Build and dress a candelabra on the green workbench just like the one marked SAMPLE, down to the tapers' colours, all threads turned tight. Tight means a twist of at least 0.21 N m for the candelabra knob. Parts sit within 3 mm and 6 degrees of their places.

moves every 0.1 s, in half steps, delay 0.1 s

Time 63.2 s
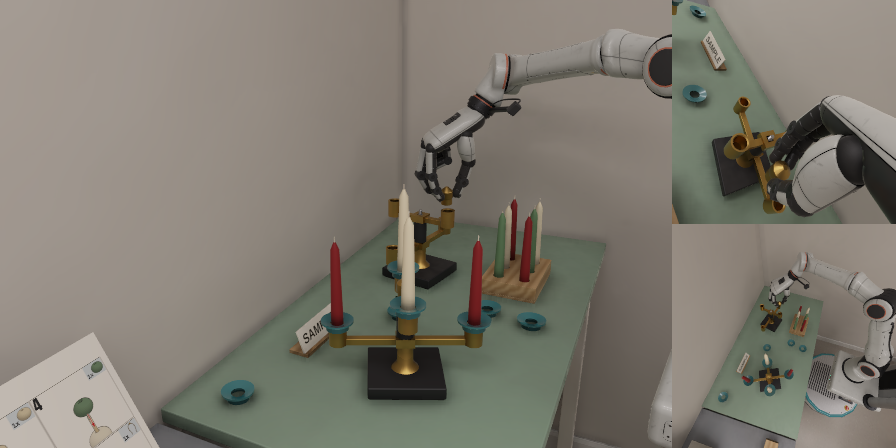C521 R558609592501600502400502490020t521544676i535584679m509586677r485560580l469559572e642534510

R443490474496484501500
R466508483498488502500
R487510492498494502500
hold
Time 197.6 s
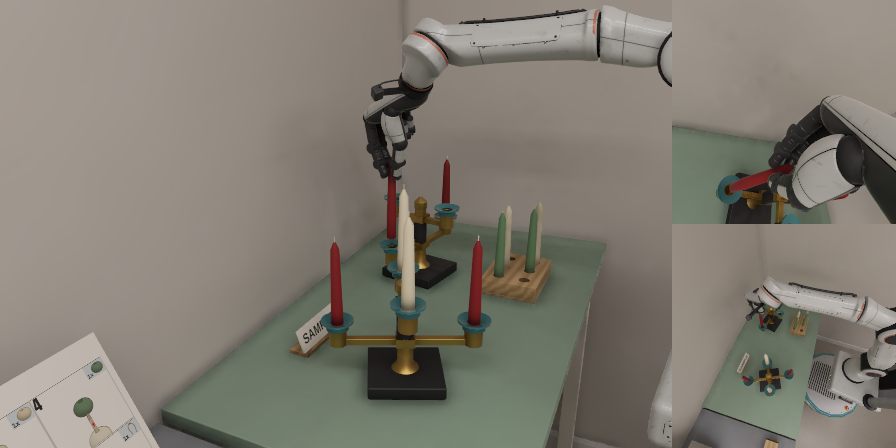C521 R526588563510599510448497585005t522551676i534577678m509577679r486561580l469559572e633527484

hold
hold
R501504496502500498500
R499510492507500497500
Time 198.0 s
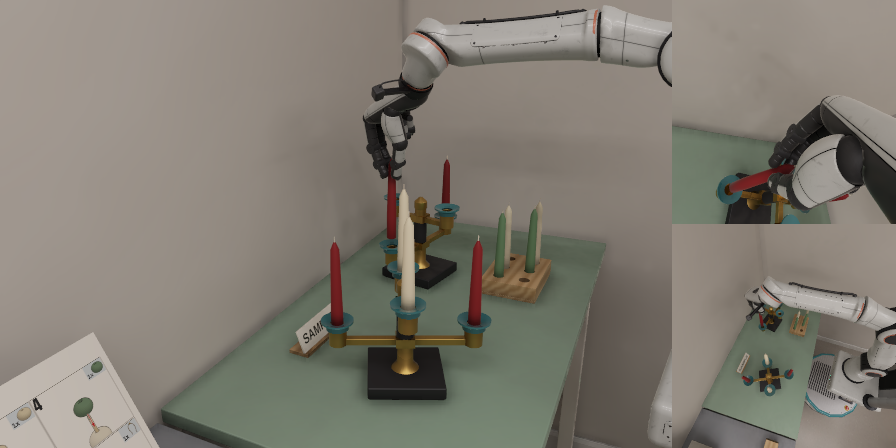C521 R526588563510599510447497585005t522551676i534577678m509577679r486561580l469559572e633527484

R499512490507500497500
R499506492507500497500
R501502496
hold
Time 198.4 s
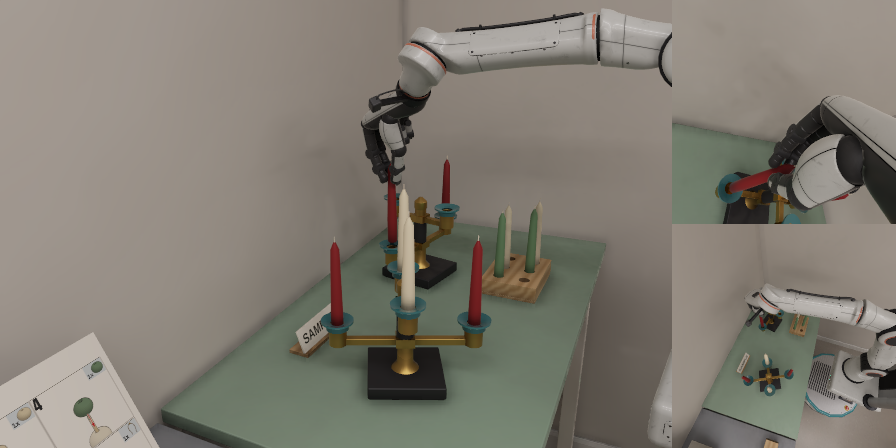C521 R526590561513598515447494585005t522551676i534577678m509577679r486561580l469559572e633527483

hold
hold
R502506500
R502516498t498510497
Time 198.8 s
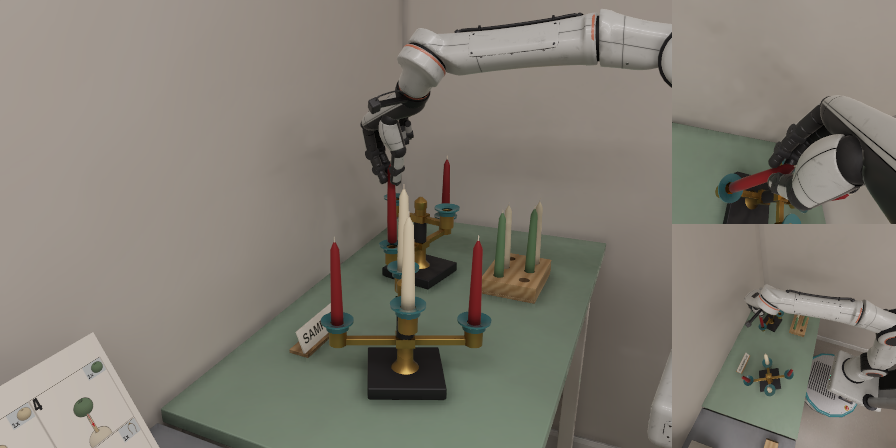C521 R526591561513598515447494585005t522551676i534577678m509577679r486561580l469559572e633527482

R502520498
R502520498
R504524501
R504530501
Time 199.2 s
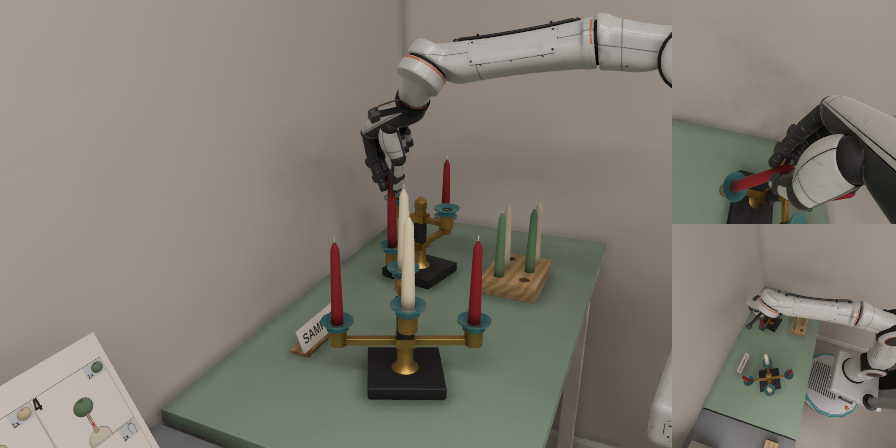C521 R526595561513598515447494585005t521551676i533577678m509577679r486561580l469559572e632527482

R502528500
R502522500
R502510498
hold
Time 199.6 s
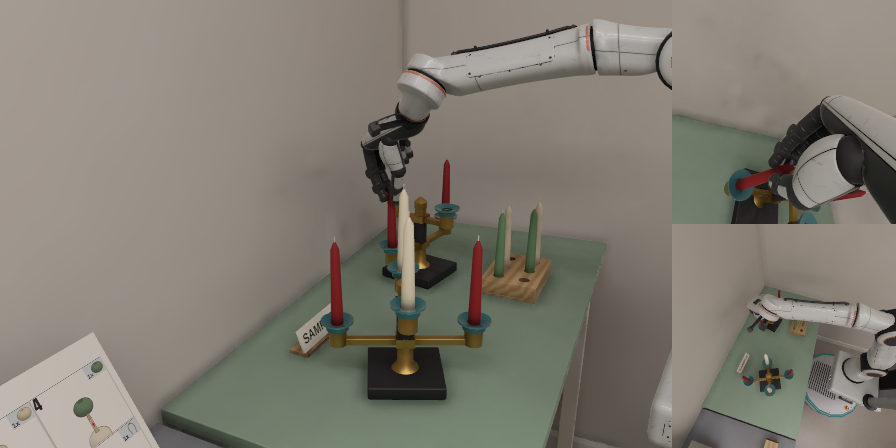C521 R526601561513598515447494585005t521551676i533576678m509577679r486561580l469559572e632527483

Rt499512496i499495498
Rt499513496m500492497
Rt499511497i499496498m500494497
Rt500503499i500499500m500498499
R502500500t500499500i500501500m500501500
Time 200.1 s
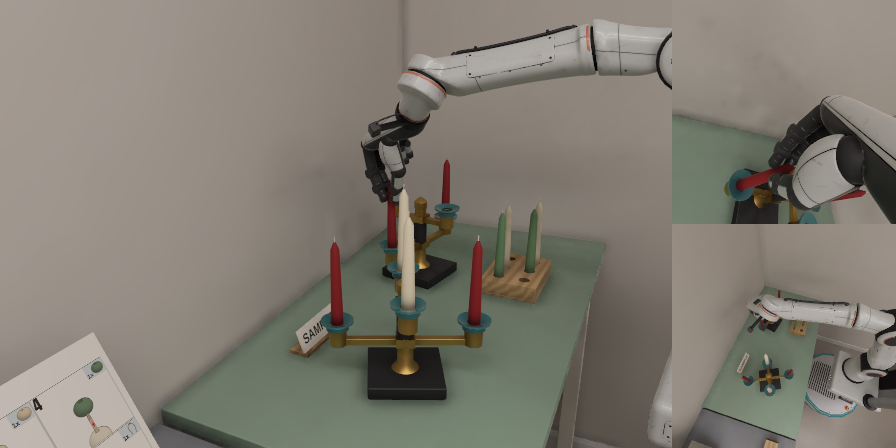C521 R526601561513598515447494585005t521551676i534576678m509578678r486561580l469559572e632527483

R502498500t500499500i500502500m500501500
Rt500498500i500502500m500502500
Rt500498500i500503500m500503500
Rt500494500i500507500m500507500r500499502l500499502
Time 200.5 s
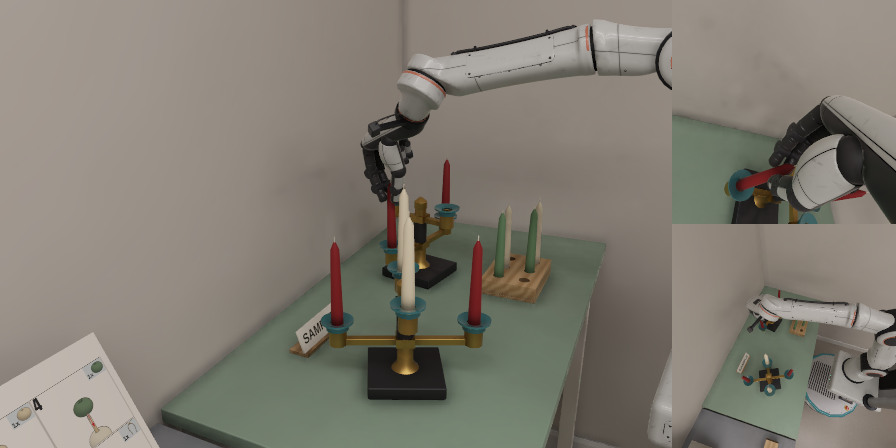C521 R526601561513598515447494585010t521548677i534579678m509580679r486561580l469559572e632527483

Rt500491500i500512500m500512499r500500505
Rt500494500m500509499r500498505l501497507
Rt500499500r500497509l501498505
hold
